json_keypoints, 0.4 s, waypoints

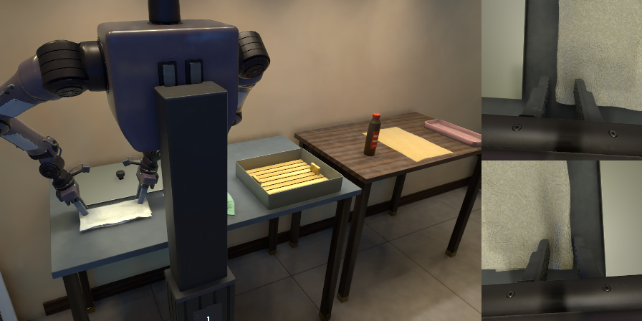R 451 44 844, 1 34 -94, 100 -2 0, 30. L 458 249 844, -1 -34 -94, -100 3 0, 30. Base. Camera -815 239 1630, 80 -40 -45, -44 -90 2
{"right": {"points": [449.9, 3.4, 956.3, 426.1, 44.9, 843.5, 475.7, 43.9, 843.6]}, "left": {"points": [458.5, 289.3, 956.6, 432.4, 249.3, 843.7, 482.6, 247.9, 843.8]}, "base": [0.0, 0.0, 0.000]}

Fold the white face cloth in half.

{"right": {"points": [448.9, 3.1, 956.5, 425.4, 44.7, 843.7, 474.9, 43.7, 843.8]}, "left": {"points": [456.5, 289.2, 957.6, 430.6, 249.0, 844.7, 480.8, 247.7, 844.8]}, "base": [0.1, 0.1, 0.000]}
